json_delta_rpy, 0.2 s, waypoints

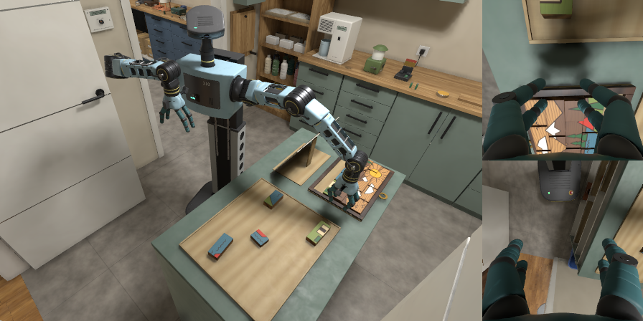R 347 29 1169, 0 0 -100, 0 100 0, 112, tips 19 -66 131, 19 66 131, -19 66 131, -19 -66 131. L 221 738 931, 0 0 -100, -30 -95 0, 48, tips 19 32 131, 19 -32 131, -19 -32 131, -19 32 131. Base. Camera 1062 682 1787, -67 -33 -66, -46 89 2

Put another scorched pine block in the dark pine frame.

{"right": {"position": {"x": -1.9, "y": 0.2, "z": 0.6}}, "left": {"position": {"x": -1.2, "y": 0.6, "z": 0.0}, "grip": 0.44, "thumb": {"thumb_x": 0.0, "thumb_y": 0.2, "thumb_z": 0.0}, "index": {"index_x": 0.0, "index_y": -0.5, "index_z": 0.0}, "middle": {"middle_x": 0.0, "middle_y": -0.5, "middle_z": 0.0}, "ring": {"ring_x": 0.0, "ring_y": -0.5, "ring_z": 0.0}}, "base": {"forward": 6.8, "left": -1.9, "turn_left": 0.0}}
